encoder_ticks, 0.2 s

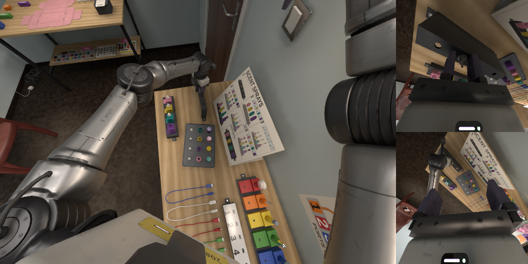R joints 106 -6 -62 41 75 -107 47, 640 44 591, 22 10 -97, 0 -99 -10, 94. L joints 79 18 -106 43 97 -70 -8, 688 220 124, 0 1 -100, -55 -84 0, 28. Torso joints 386. Base. Head 24 69. Camera 211 23 749, 33 15 -93, 40 -91 0
3260,1978,1344,2511,2899,835,2582,94,2950,2251,841,2535,3152,1256,1956,28,386,0,0,2048,2319,2831

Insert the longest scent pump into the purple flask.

3260,1978,1344,2511,2899,835,2582,94,2950,2251,841,2535,3152,1256,1956,1,386,0,0,2048,2319,2831
